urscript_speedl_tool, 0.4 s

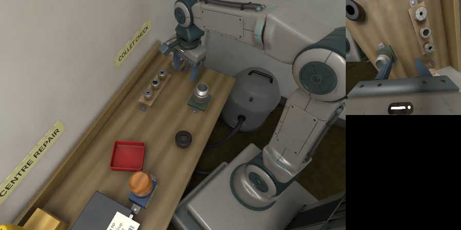R 58 585 536, 0 100 0, -71 0 70, 62. Camera 695, 3 85 53, 100 -3 0

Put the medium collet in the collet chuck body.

speedl(in_tool([0.019, 0.169, 0.049, -0.02, -0.01, -1.65]), a=5)
rq_move(110)
